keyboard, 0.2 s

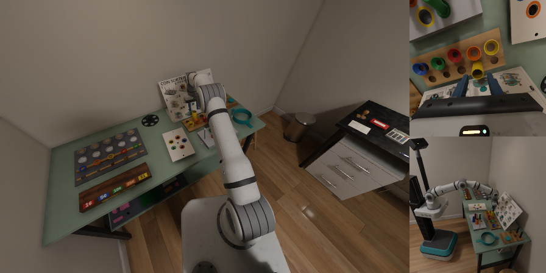R -78 629 779, 0 100 0, -94 0 -33, 43. Base. Camera 748, 0 77 64, 100 0 0

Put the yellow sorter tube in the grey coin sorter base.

> f16 w1
